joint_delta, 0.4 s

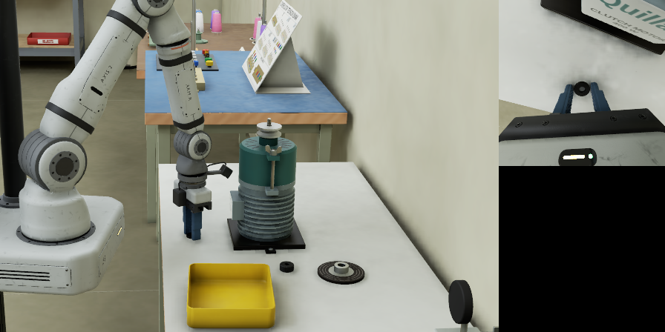R joints -40 29 139 -1 12 6, 324 221 732, 0 0 -100, 57 -82 0, 31. Torso joints 407. Base. Camera 558 -1609 1531, -5 95 -32, 100 6 3

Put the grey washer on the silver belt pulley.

R500490502497507500485 B500500500
